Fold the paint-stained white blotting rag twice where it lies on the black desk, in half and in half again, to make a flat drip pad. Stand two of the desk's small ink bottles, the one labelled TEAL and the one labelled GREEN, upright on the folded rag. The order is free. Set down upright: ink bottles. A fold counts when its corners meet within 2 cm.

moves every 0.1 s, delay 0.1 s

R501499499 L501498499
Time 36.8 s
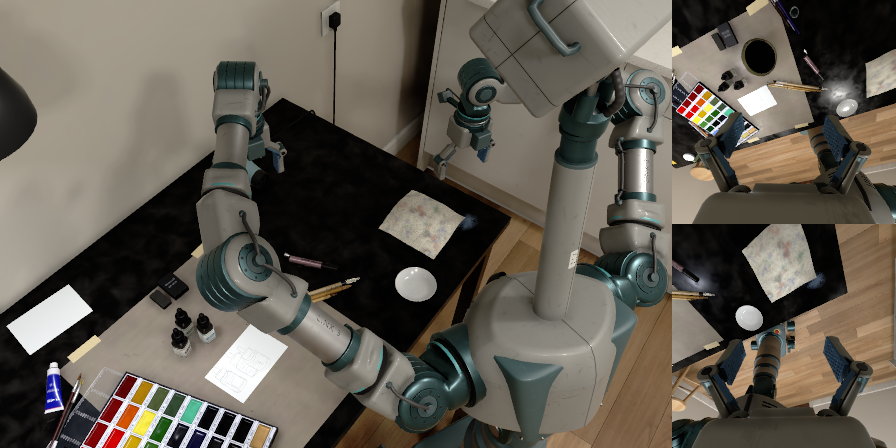C550 R568730480500600501589500545096e647690484 L465709453500600501589500545096e469676375

L501499499
R501500500e499499501 Le500499504
Re499497501 L501500499e499495503
Re500494501 Le499492502
Re500492500 Le499491502
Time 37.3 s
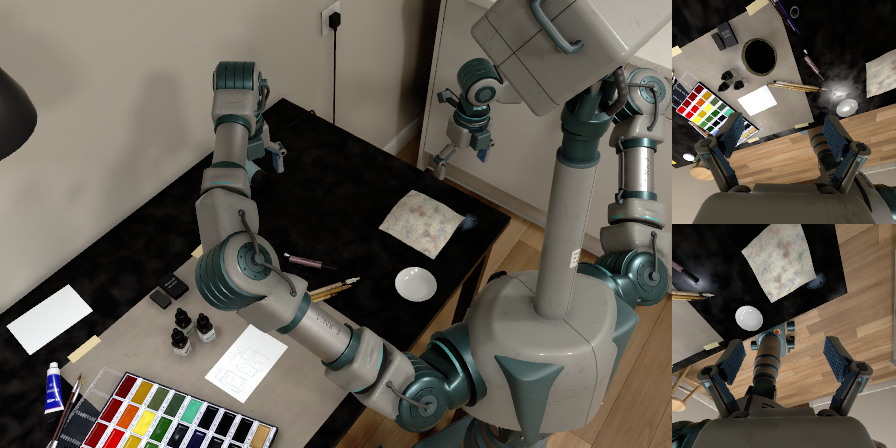C550 R568730481500600501589500545096e647689483 L464709453500600500589500545096e469675375

Re500491500 Le499490502
R501500499e500490500 Le498488502
Re500489500 Le498487501
Re500488500 Le498487501
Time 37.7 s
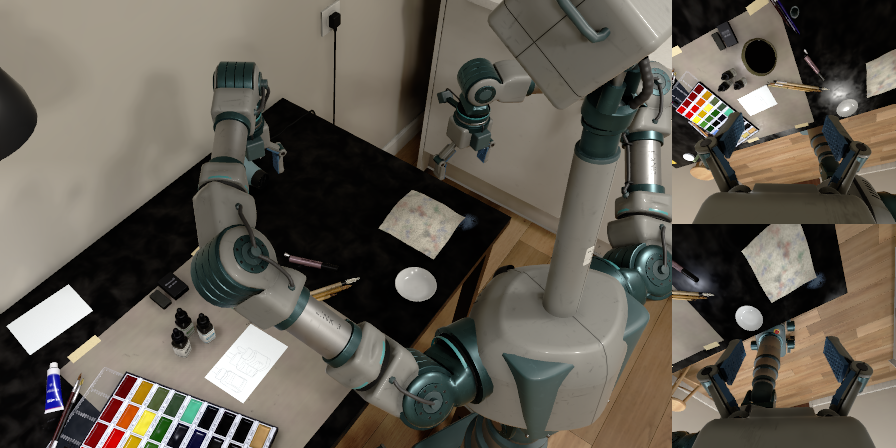C550 R568730480500600501589500545096e648684483 L464709453500600500589500545096e468670374

Re500489500 Le498487502
Re499489500 Le499486502
R501498500e499489500 Le499487502
Re499491500 L502498499e499490502
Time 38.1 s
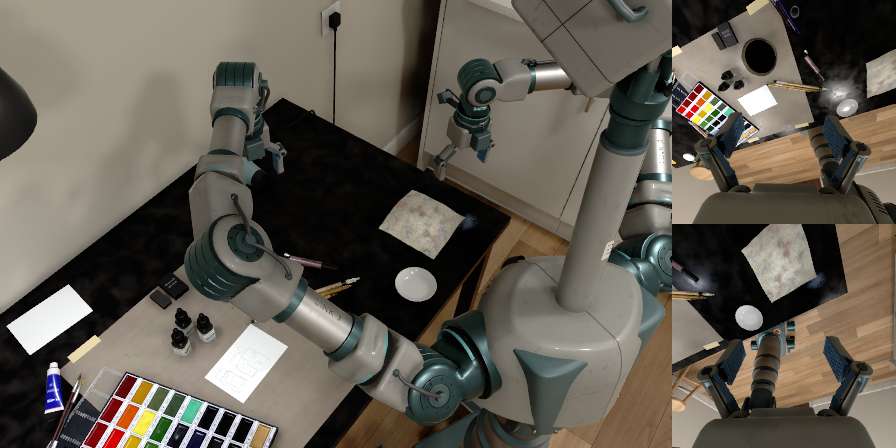C550 R568730480500600501589500545096e648679483 L464709453500600500589500545096e468664373

Re499493501 Le499492502
L501497499
R501498499e499497500 Le500496503
hold
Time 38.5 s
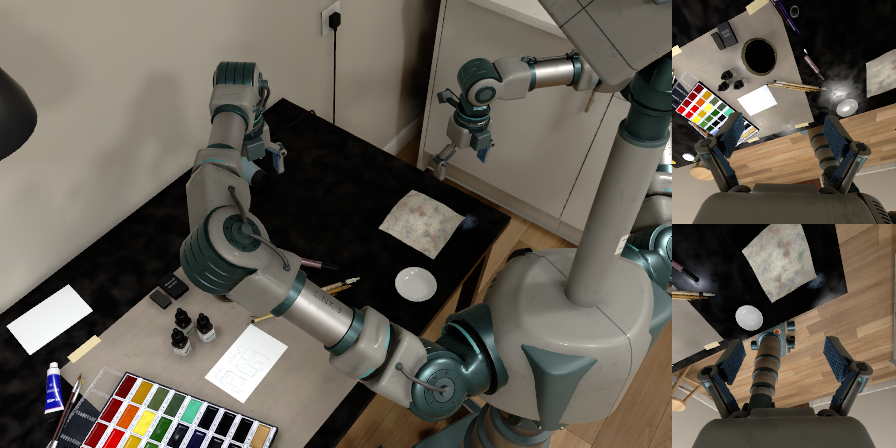C550 R568730480500600501589500545096e648675483 L464709453500600501589499545096e467660372

L502497499
hold
hold
R498505504500505500496
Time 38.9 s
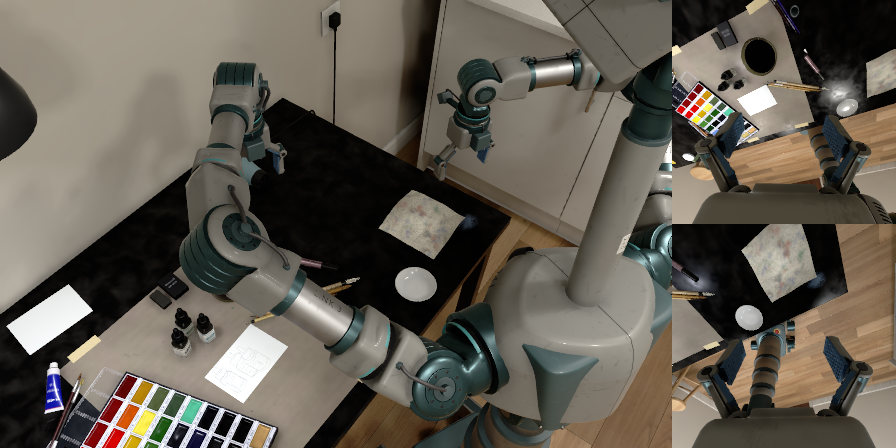C550 R568730480500600501589500545096e648674483 L465709453500600501589499545096e467659372

R493513509500511500488
R488523515500518500500
R485530519500523500491
R483533521500525501500
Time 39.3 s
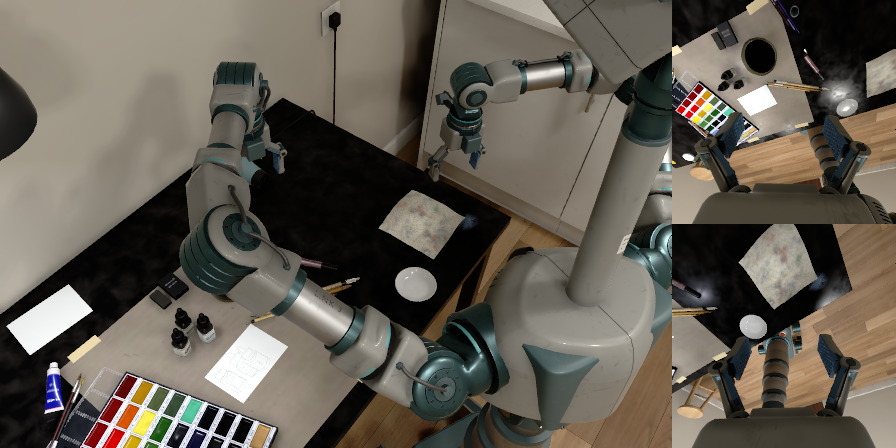C550 R565736484500600500595499531084e645677484 L465709452500600501589499545096e467659372

R483533521500525501490e478514505
R483534522501526500500
R482534522501526500490
R482534522501526501500
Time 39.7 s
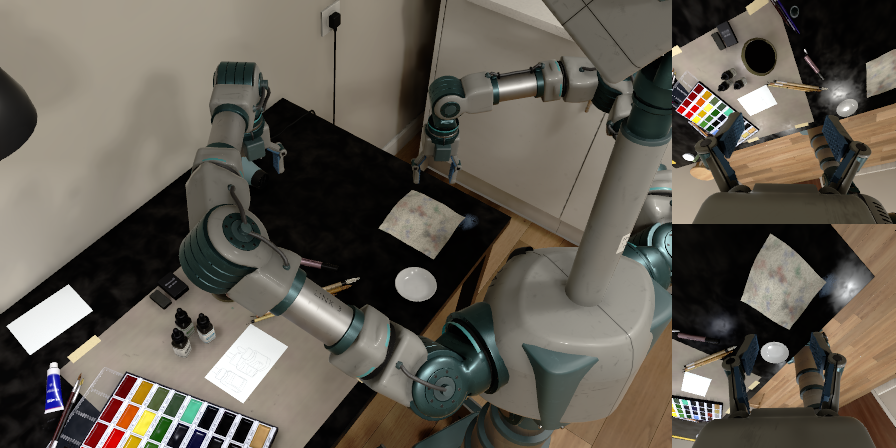C550 R557751494501600500600499493067e636683486 L465709453500600501589500545096e467659372

R482534522501526501490
R483533521500525501500
R484531520500524501496e474519499
R488524515501519500500e478516498
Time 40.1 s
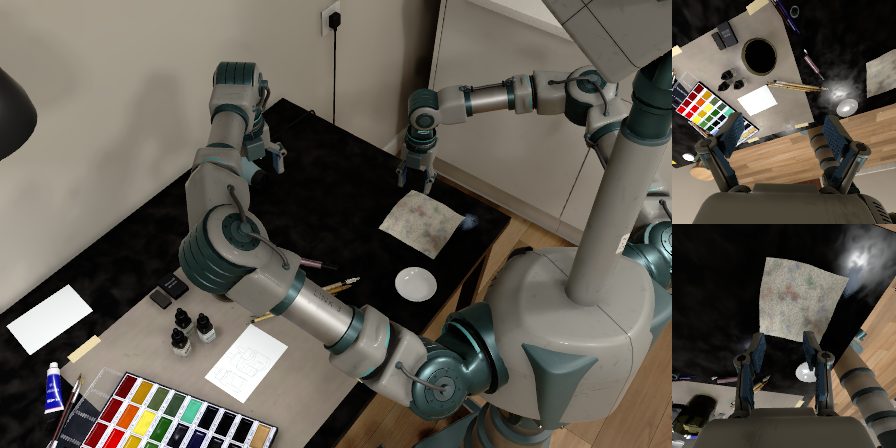C550 R549767504501600499590499457049e625692488 L464709453500600501589500545096e467659372

R492515510501512500500e483512498
R497507505501506501500e492507499
R500500502e497504500
hold
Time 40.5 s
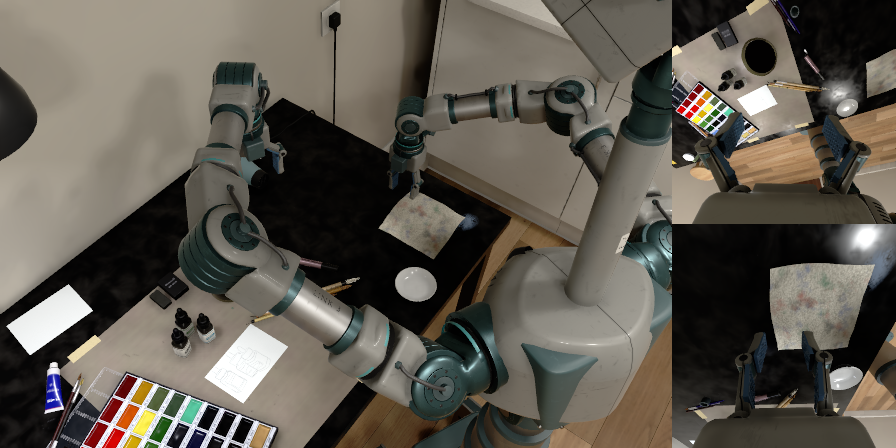C550 R545775509501600500579499439046e619696487 L464709453500600501589499545096e467659372

hold
hold
hold
R502497499
hold
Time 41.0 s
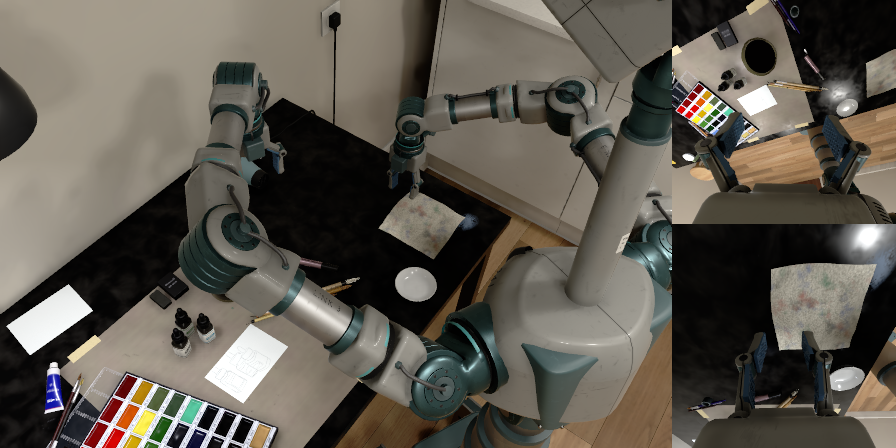C550 R545775509500600500579500439046e619697487 L464709453500600501589499545096e467659372

R502497499
hold
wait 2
R501503500
R501514501500501500500
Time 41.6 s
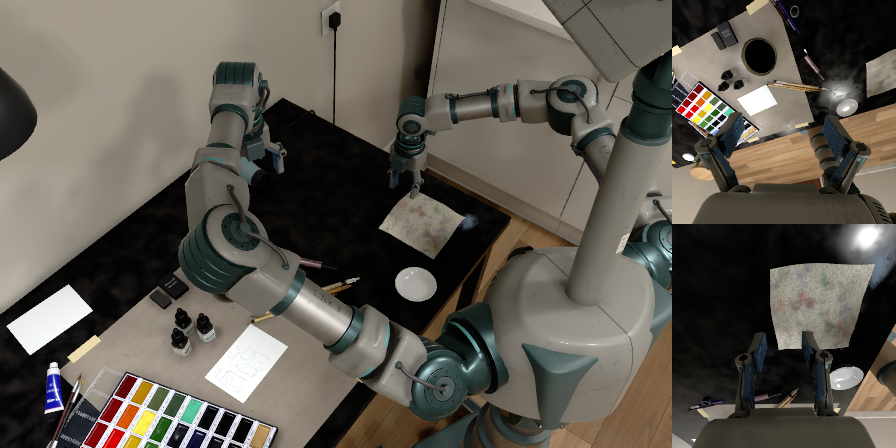C550 R545774509500600500579500439046e620696487 L464709453500600501589499545096e467659372

R501522501
R500524501
R500522501
R501520500500500500500
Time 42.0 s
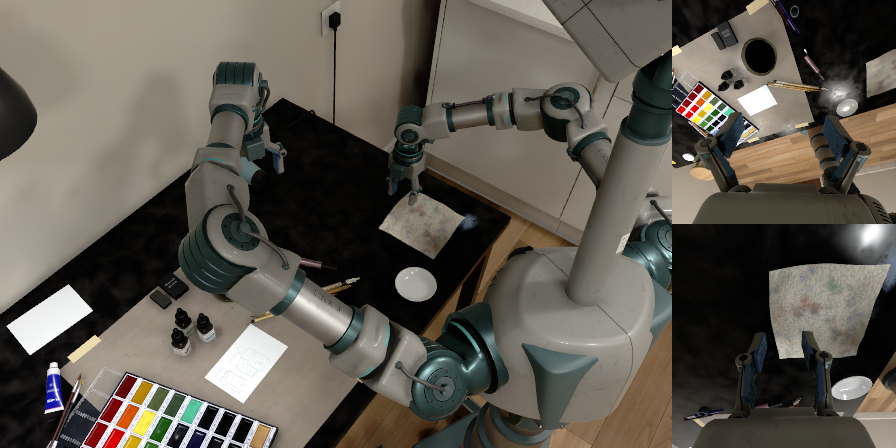C550 R545783509500600500579500438046e618702487 L464709453500600501589499545096e467659372

R501517499
R501514500
R501512500
R501509500
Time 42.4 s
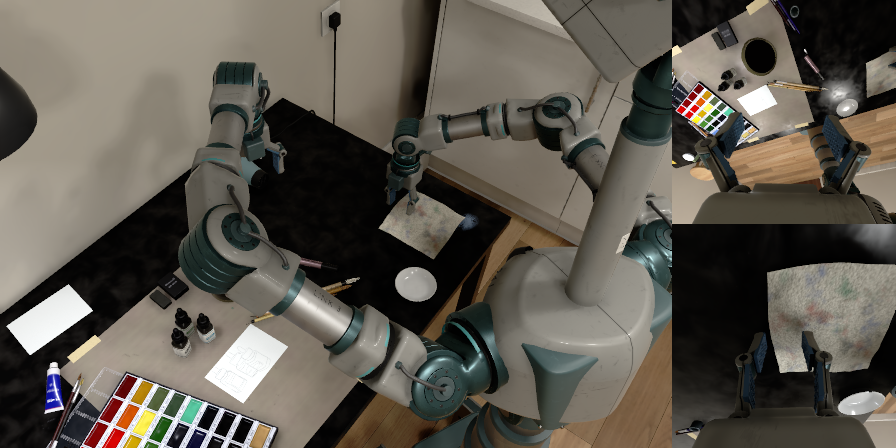C550 R545791510501600500579499439046e616707487 L464709453500600501589499545096e467659372

R502506499
R501504499
R501503499
R501503499
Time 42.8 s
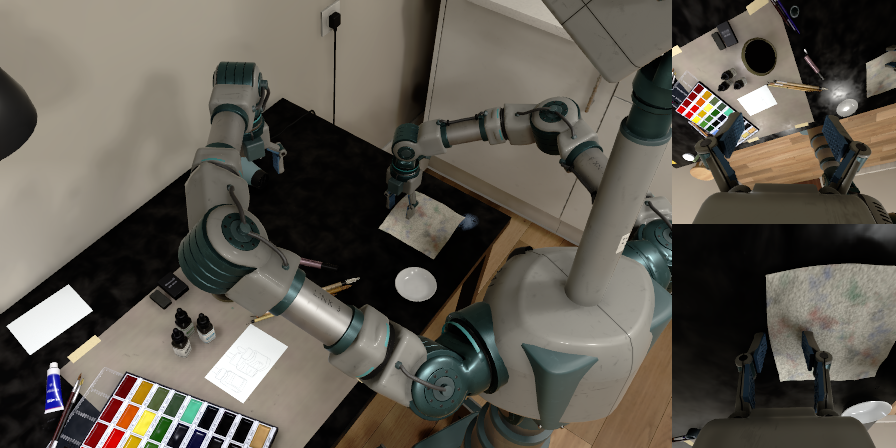C550 R545794510501600500579499439046e615709487 L464709452500600501589499545096e467659372

R502503499500500501493
R503502498
R504502497500500501487
R504502497
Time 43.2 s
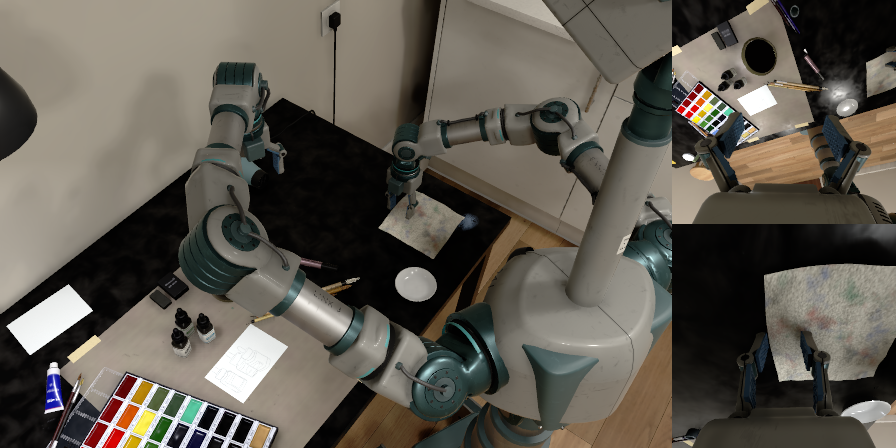C550 R545794510501600500579499438043e616709487 L464709452500600501589499545096e467659372

R504503498500500501490
R504502497500500501490
R504502497500500501490
R505502497
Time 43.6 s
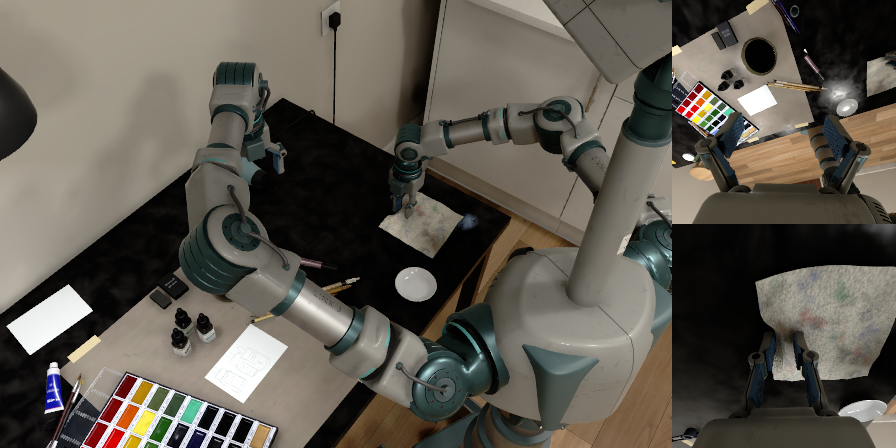C550 R547794508501600500579499439023e617709487 L465709452500600501589499545096e467659372

R505502497500500500494
R505502497
R504502497500500501496
R505502497
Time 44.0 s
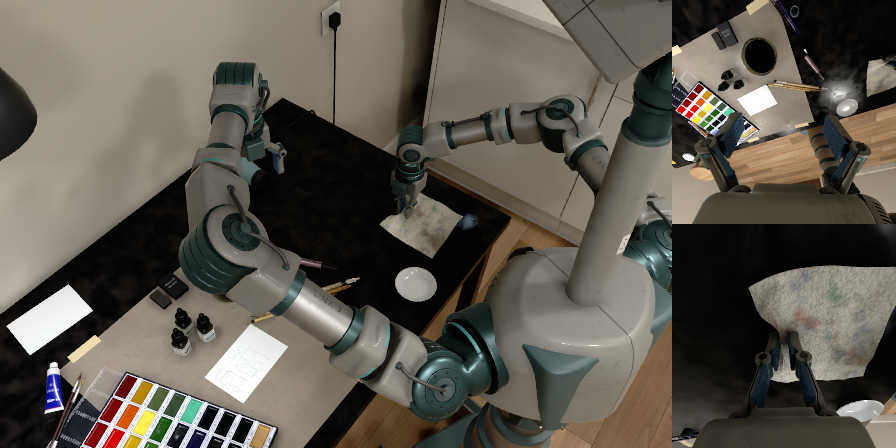C550 R548794507501600500579499439011e619708488 L464709452500600501589499545096e467659372

R505502497500500500495
R505503497
R505503497
hold
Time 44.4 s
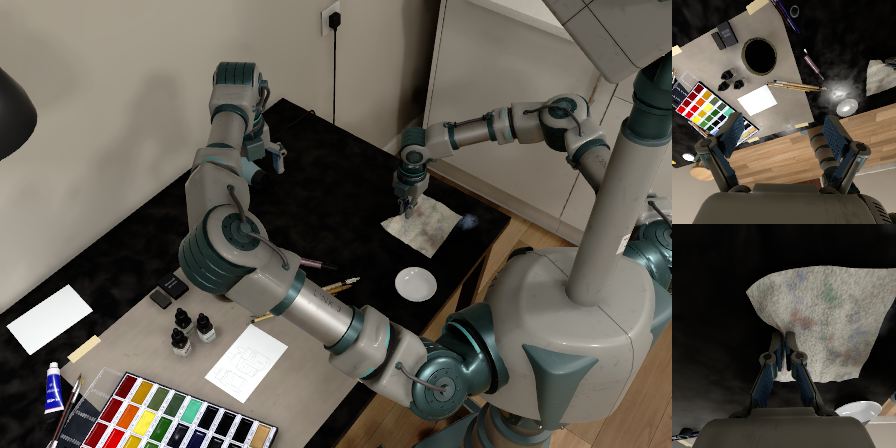C550 R549794507501600500579500439002e620708488 L464709452500600501589499545096e467659372

hold
hold
R504494498501500502500
R505486497503501504500
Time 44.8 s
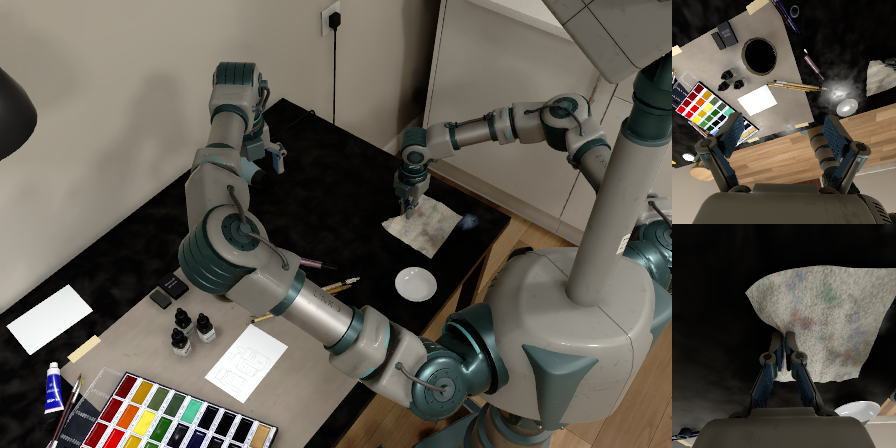C550 R549794506500600500579500439002e620708488 L464709452500600501589499545096e467659372

R506477497505501507500
R508474495506500509500
R509477494510500513500
R510483493513500517500
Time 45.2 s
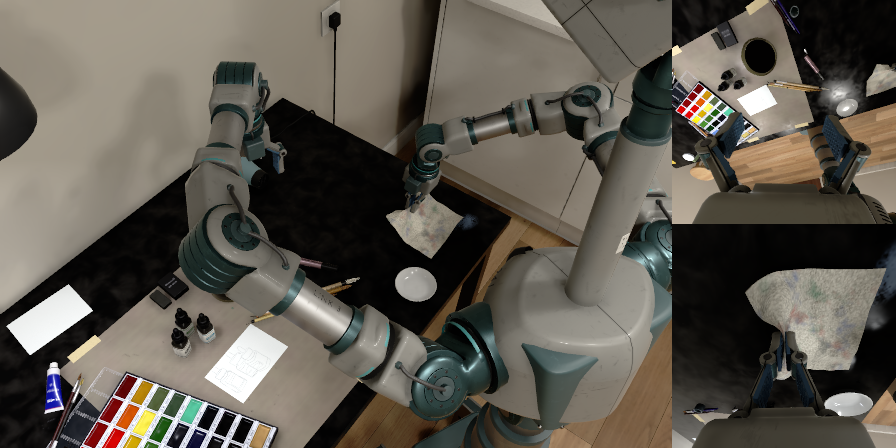C550 R552785505489599509578514439002e630702489 L465709453500600501589499545096e467659372

R512488492514500520500
R513491490514500520500
R513494489514499520500e547526497
R513496489514499520500e548544493
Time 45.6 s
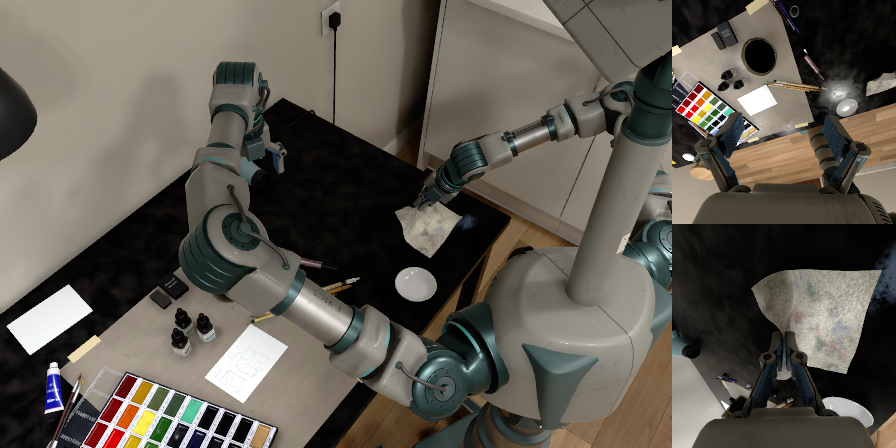C550 R556781501462588529569548446002e648699489 L465709452500600501589499545096e467659372

R515499490514500519500e546550488
R515501491513501516500e540549484
R514505491509501512500e531541484
R512506493506500508500e522529486
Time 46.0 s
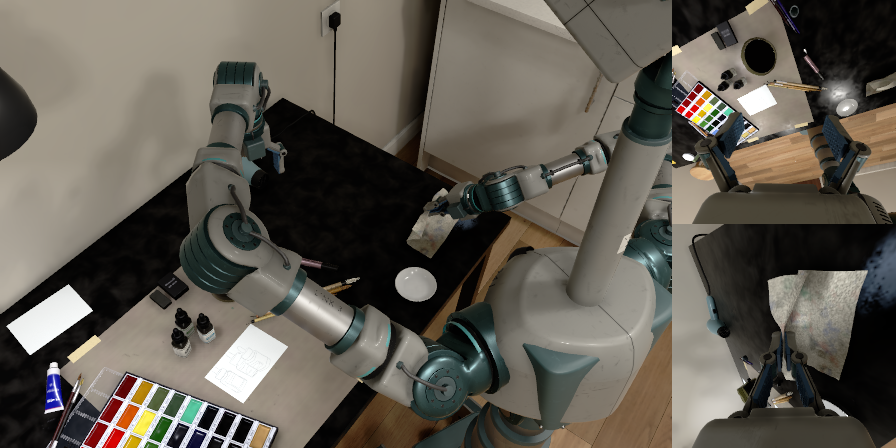C550 R562781496443569544554572457002e667718484 L465709453500600501589499545096e467659372

R507505496504500504500
hold
hold
hold
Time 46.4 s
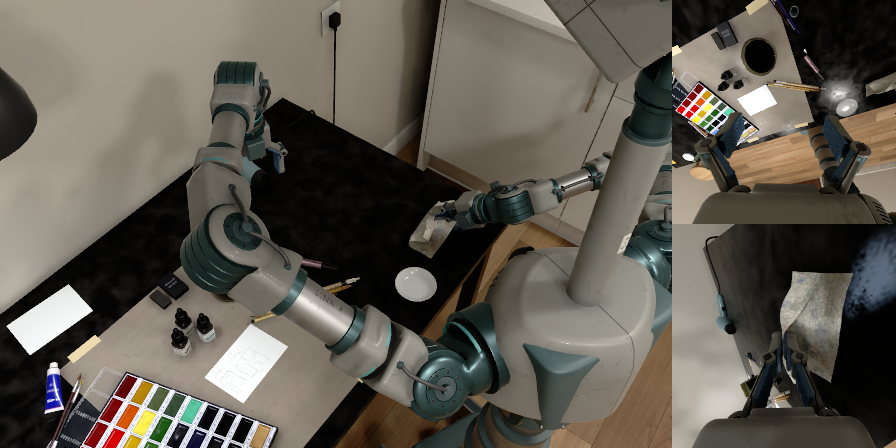C550 R565783495439564547550577461002e674726480 L465709453500600501589500545096e467659372

hold
hold
hold
R500500500
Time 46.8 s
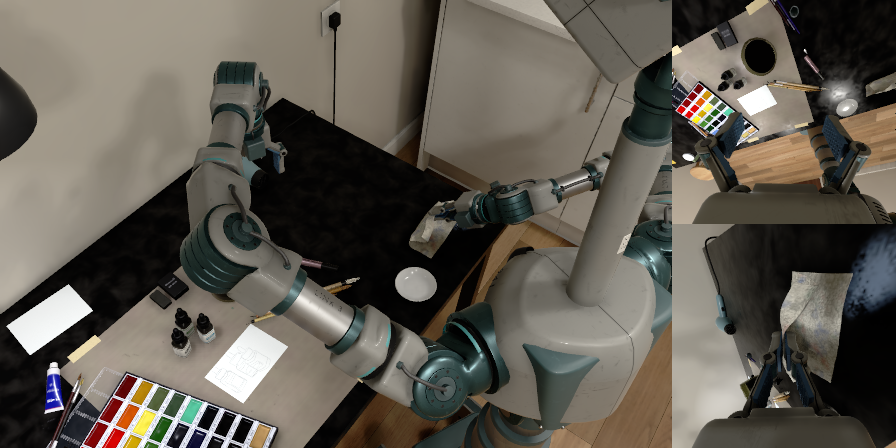C550 R565783495439564547550577460002e674726480 L465709453500600501589500545096e467659372

hold
R500499499
hold
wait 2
R504504495499499498500e501505498
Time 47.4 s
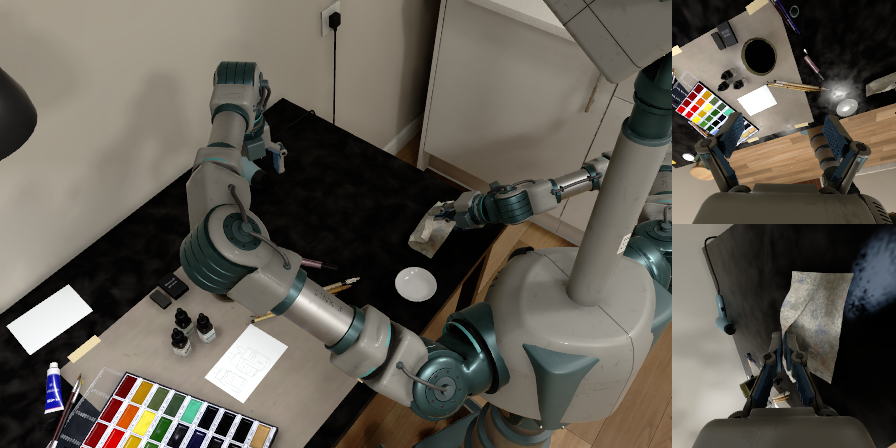C550 R564783495439564547550577460002e673726480 L465709453500600501589500545096e467659372

R507510492497498496500e503509496
R509512491497498496500e505512494
R509513491498499497500e505513494
R507511492499499498500e504512494
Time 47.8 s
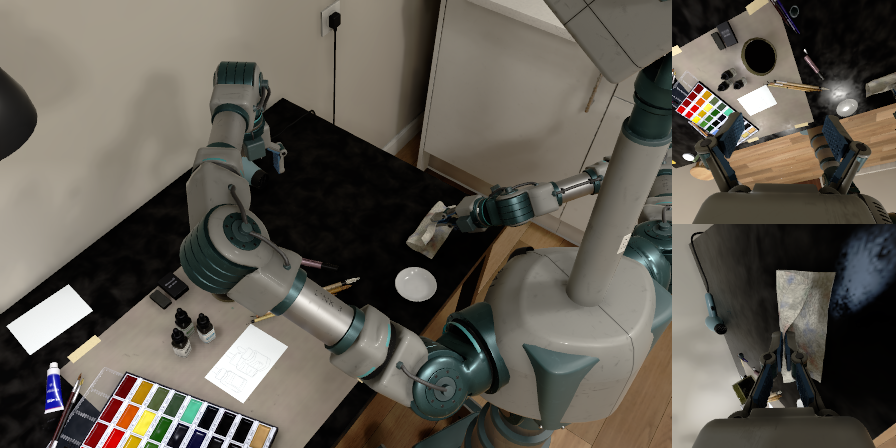C550 R567787492441568544554573459002e675729479 L465709453500600501589500545096e467659372

R505509495500500499512e504510495
R505503497500500500500e503505496
R505498497500500500519
R505496496
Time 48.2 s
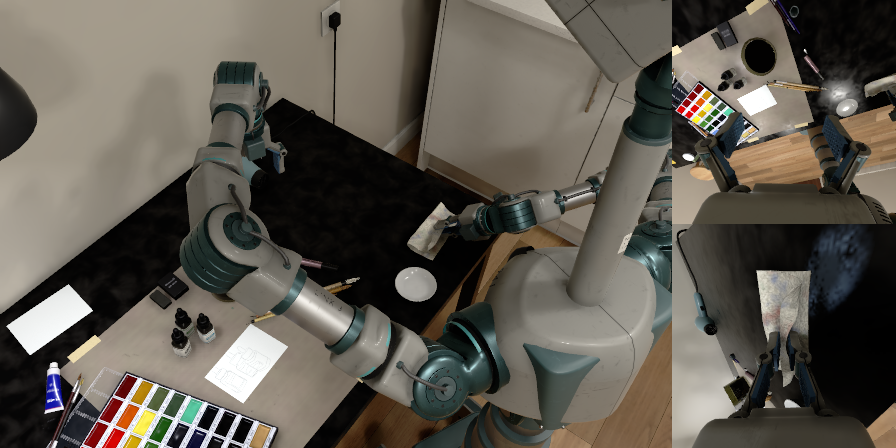C550 R569791490442570543556572459015e677733476 L465709453500600501589500545096e467659372

R505495496
R507490494
R511485491
R512480489500499500500
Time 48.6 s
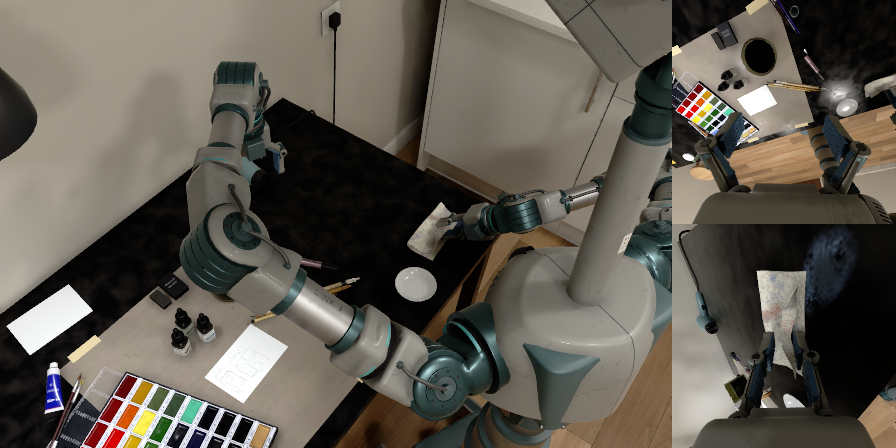C550 R571789488442570543556572459024e680732475 L465709453500600500589500545096e467659372

R510479488500497498503
R504484491501490494500
R497491494502482490503
R492494497502478487500e487480513
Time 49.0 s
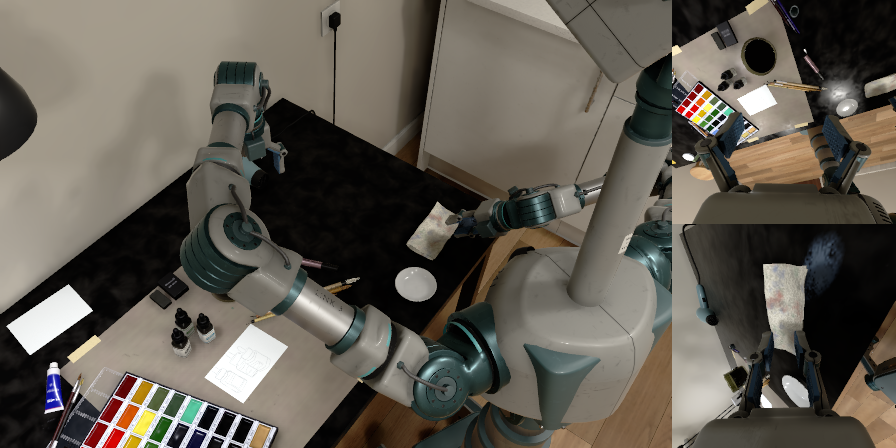C550 R575782484442572539562569463027e684727474 L465709452500600501589500545096e467659372

R490495497502477486503e481481515
R489496497502477487500e478481515
R489496497502478487500
R488495498503478487500
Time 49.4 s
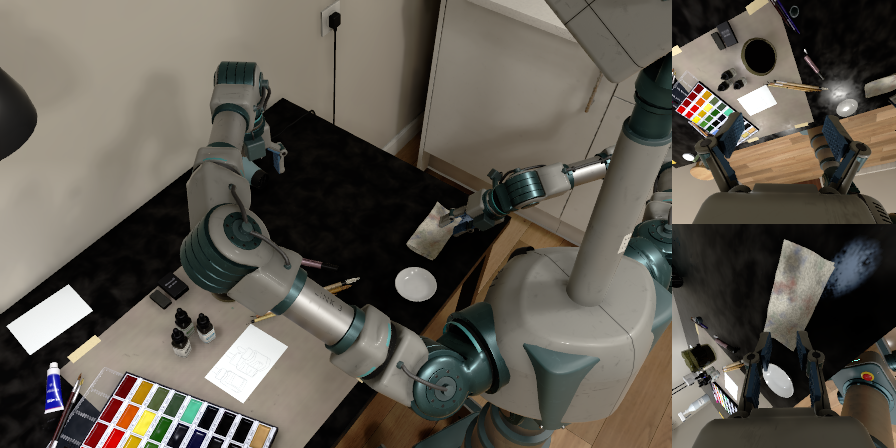C550 R571780483447582523582556489033e677719480 L465709453500600500589500545096e467659372

R488496497502478487505
R488497497502478486500
R489496497502477486503
R489495498502477487500
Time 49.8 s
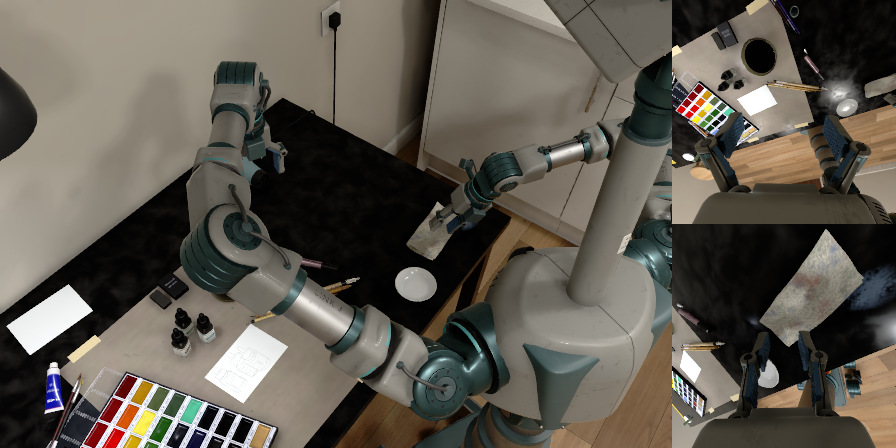C550 R565779482460591510590538520038e665713486 L465709453500600501589500545096e467659372

R489496498503478487500
R489496498503478487500e462488506
R489496498502478487505e463487505
R489496498502478487500
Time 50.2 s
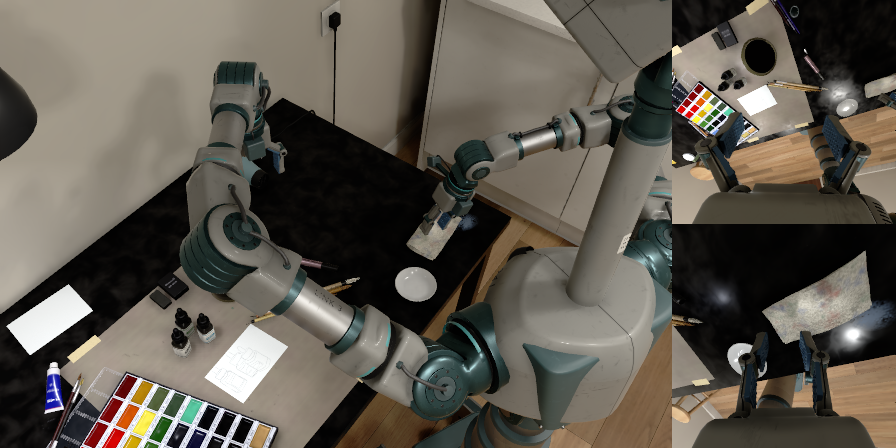C550 R560778482477597502584519551041e650708489 L465709453500600501589500545096e467659372

R490496498503478487500
R490495499503480489500
R493497498502484491500
R497497499501491495500
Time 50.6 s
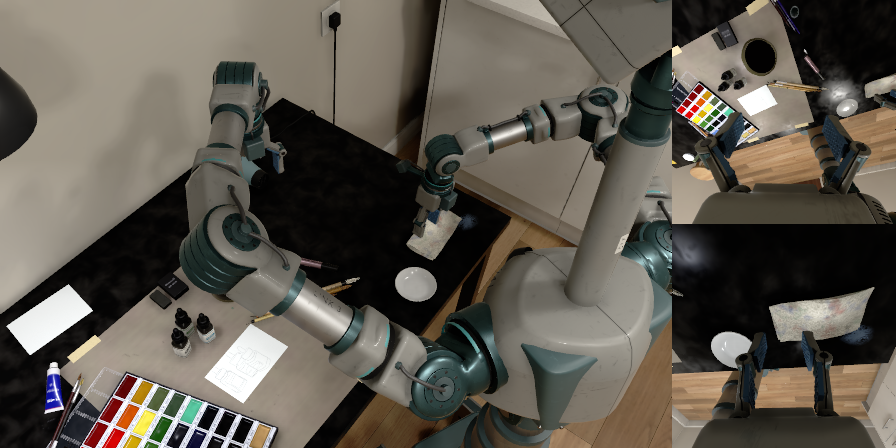C550 R555777481496600501566502575046e635704490 L464709453500600501589499545096e467659372

R500498500500497498503
hold
hold
hold
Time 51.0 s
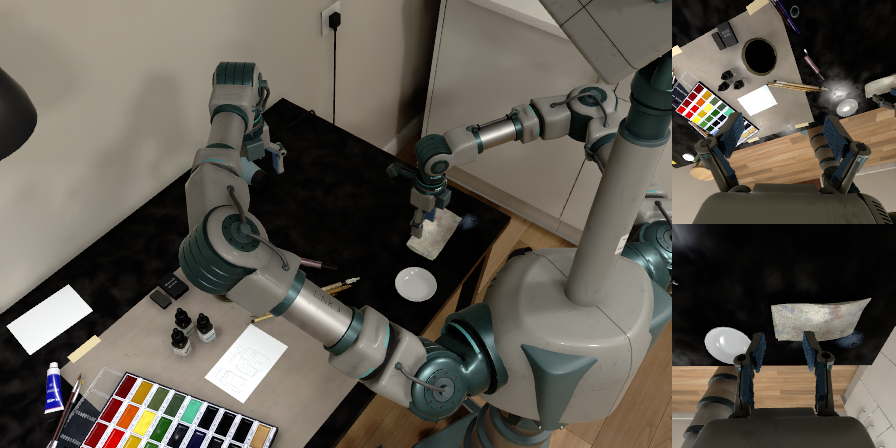C550 R554776481501600501559499581049e631703490 L464709453500600501589499545096e467659372

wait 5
R502500499
R504505497501499501500
R505510496501498501500
R504515496500498500500
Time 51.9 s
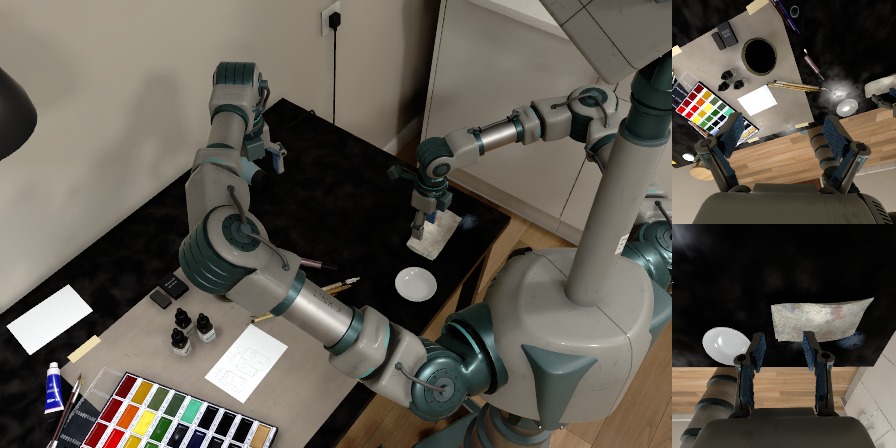C550 R555778481501600502558498581049e632704490 L464709453500600501589499545096e467659372

R503519497
R503521498500499500500
R503521498
R503520498
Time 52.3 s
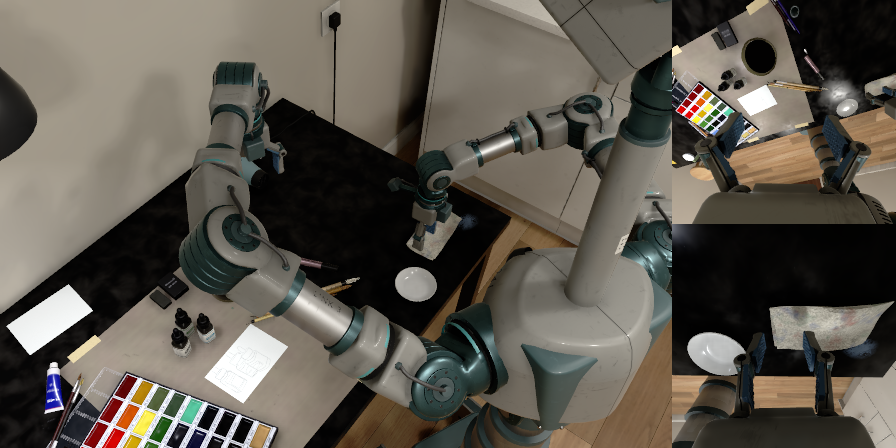C550 R556787480501600501557498582049e631709490 L464709453500600501589499545096e467659372

R502516498
R501512499
R501508500
R501504500
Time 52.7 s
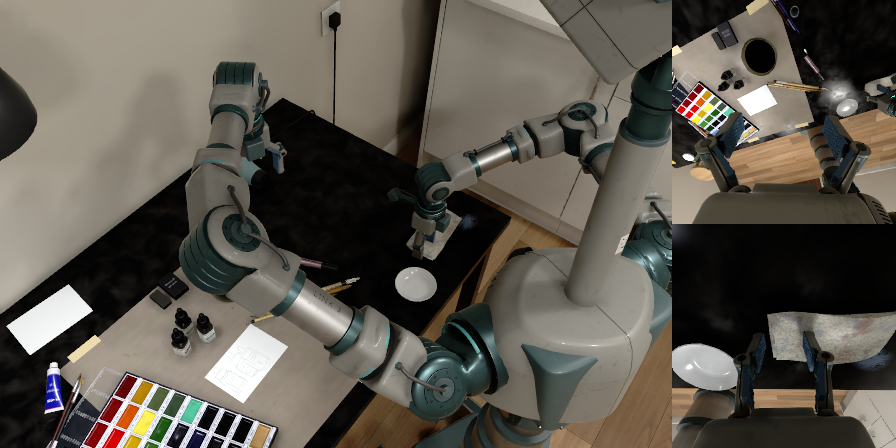C550 R556794479501600501557498582049e631713490 L464709453500600501589499545096e467659372

R501503499
hold
R502502500500499501492
R503501502
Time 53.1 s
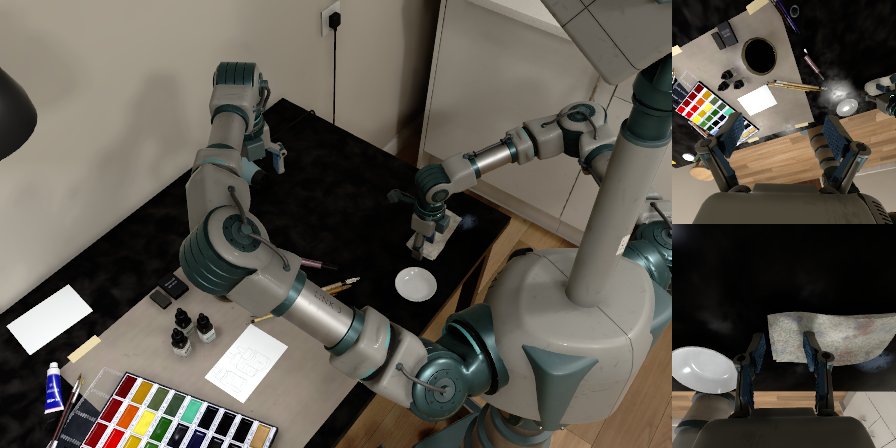C550 R556795479501600502557497582049e630714490 L465709452500600501589499545096e467659372

R503501503499500501485
R503502502
R503502502499500500490
R504502503499500500490
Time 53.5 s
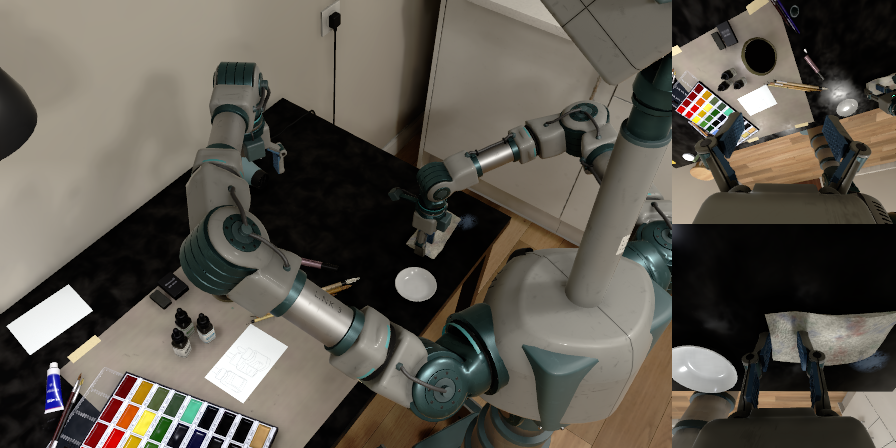C550 R557794481501600503556497582032e631713490 L465709452500600501589499545096e467659372

R504502502499500501490
R504502502
R504502502499500500493
R504502503
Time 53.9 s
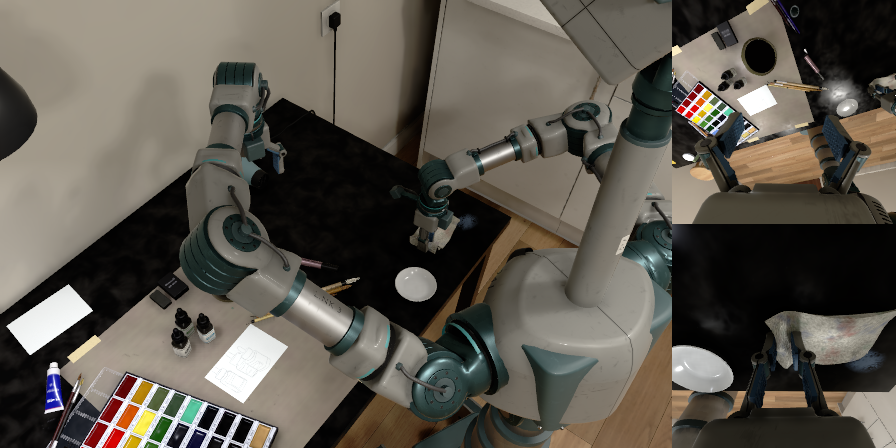C550 R558794482501600502556498583016e633713490 L464709452500600501589499545096e467659372

R504502503499500500493
R504502503
R504502503
R505502503
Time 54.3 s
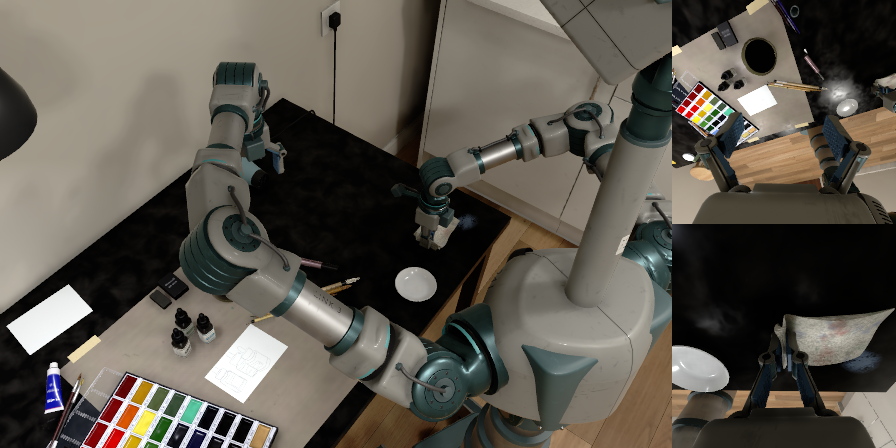C550 R559794483501600502556498583004e633714490 L464709452500600501589499545096e467659372

R504502502
hold
R503502501
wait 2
R503494502498500502500
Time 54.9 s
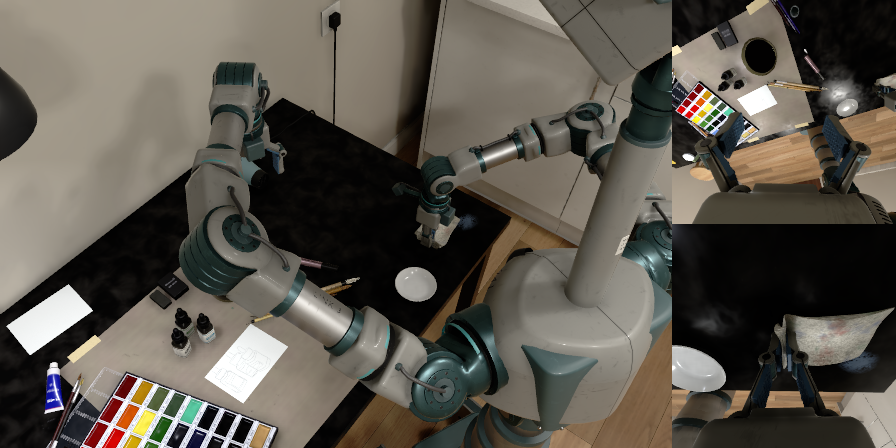C550 R559794484501600501556498583004e634714490 L464709452500600501589499545096e467659372

R504485503495500504500
R505477505491500506500
R506475506487500508500
R506480508483500511500
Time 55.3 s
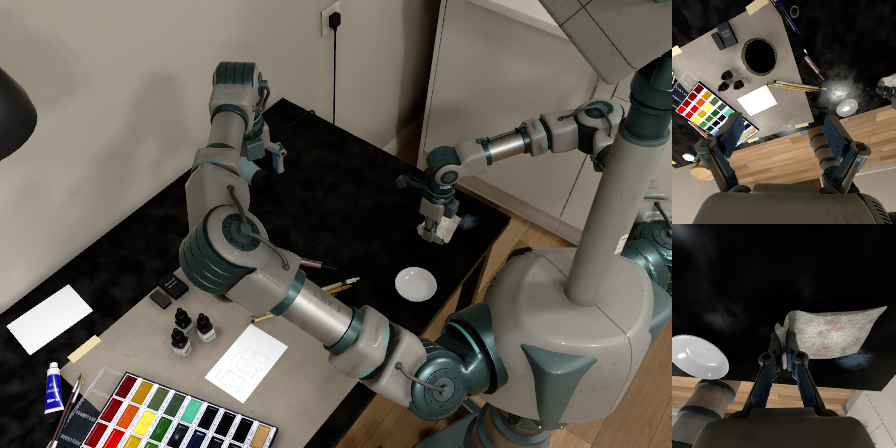C550 R560789486496600494556507582004e640713490 L464709453500600501589499545096e467659372

R507486509480500513500e525510497
R507490511479500514500
R508493512479500515500
R509498512478500515500
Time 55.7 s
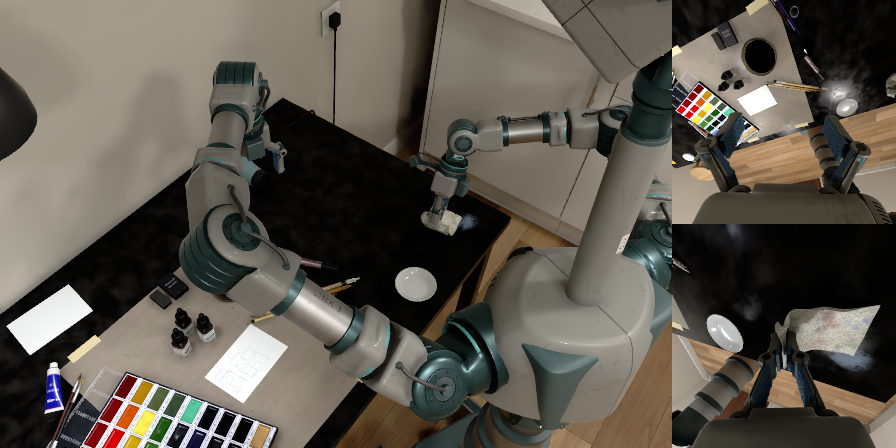C550 R563782490478592467552539576004e651716489 L465709453500600501589499545096e467659372

R510500513479500514500
R510502513480500513500
R510504514482500513500
R509506513485500511500
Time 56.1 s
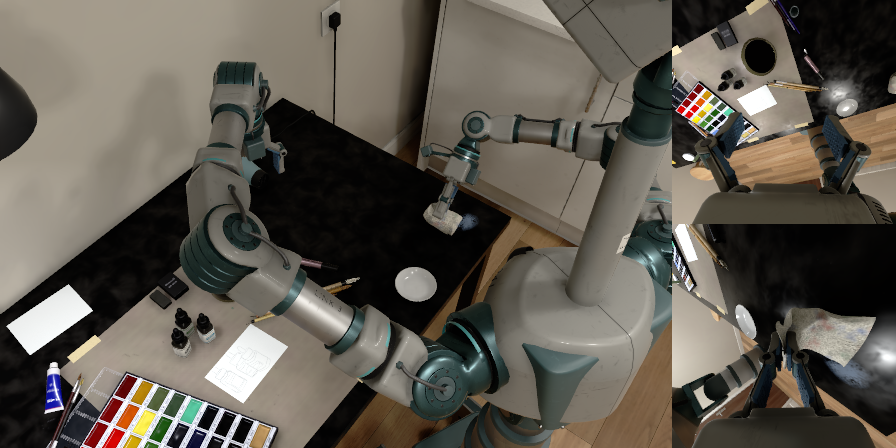C550 R567783495460571441540571558004e656726486 L465709453500600501589500545096e467659372

R508506511489500508500
R505503505494500504500
hold
hold
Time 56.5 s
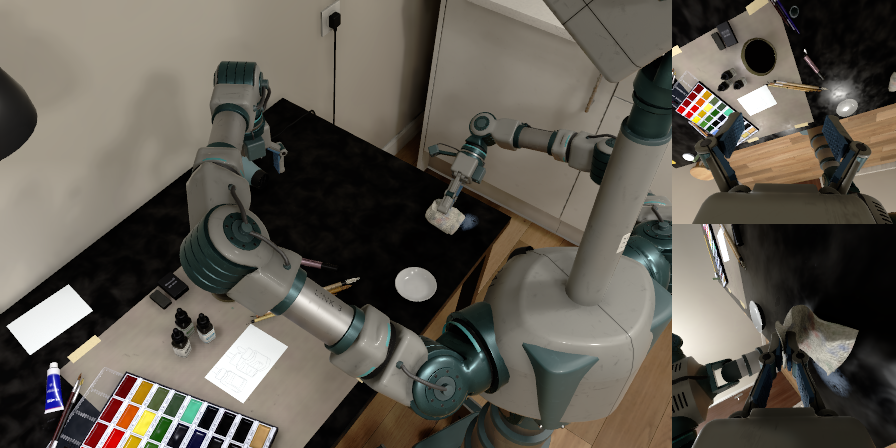C550 R570786500452554430530584545004e653734485 L465709453500600501589500545096e467659372

hold
hold
R500499500
hold
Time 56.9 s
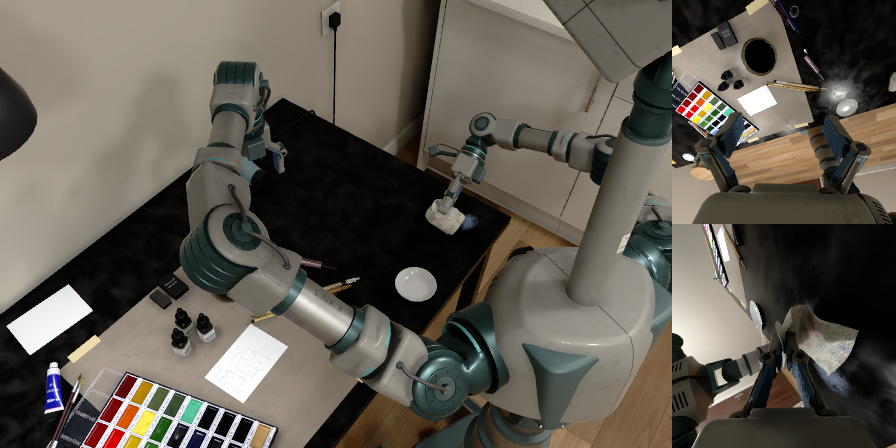C550 R570786500453554431530584545004e653734485 L465709453500600501589500545096e467659372

hold
R500498498
hold
hold
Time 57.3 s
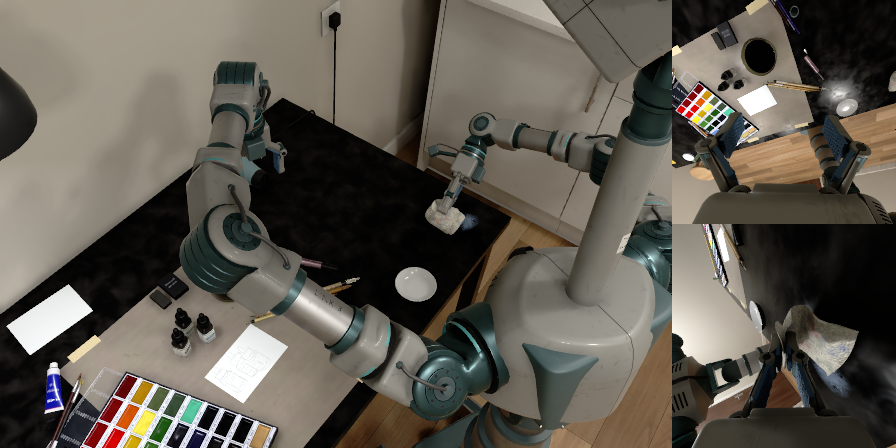C550 R570786500453554431530584545004e653734485 L465709453500600501589500545096e467659372

R506500505500503500500
R511502511500507500500e506499499
R513504514499508500500e505499499
R512505513500507500500
